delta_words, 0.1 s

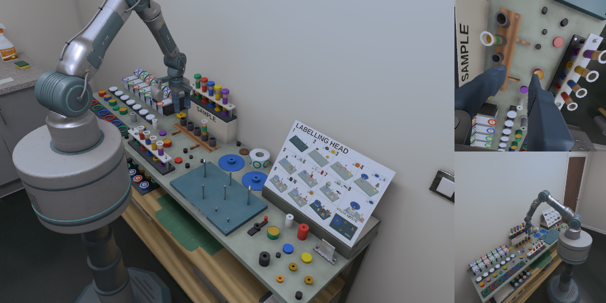R -217 832 1433, -1 100 -1, -75 -1 -66, 44. Base. Camera 1902, 1 60 80, 100 -2 0

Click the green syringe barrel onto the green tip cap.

R right 65 down 18 away 23 tipright 1 B500500500
